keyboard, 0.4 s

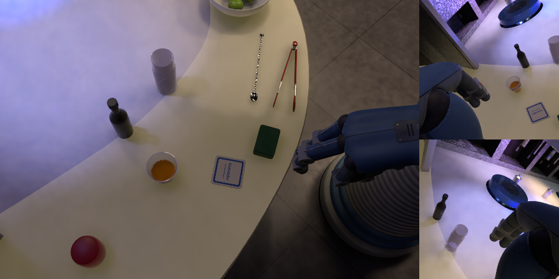R 154 670 766, 0 100 0, -100 0 3, 154, tips 26 -17 196, 37 167 199, 7 168 200, -22 168 194. L 280 693 265, 0 100 0, 100 0 -3, 154, tips 26 18 196, 41 -167 199, 11 -168 200, -18 -64 109. Camera 1115, 1 91 41, 100 -1 0

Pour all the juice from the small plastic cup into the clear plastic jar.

L> a5 f6 i1 q1 x19 thumb 0 -14 2 index 0 15 1 middle 1 12 0
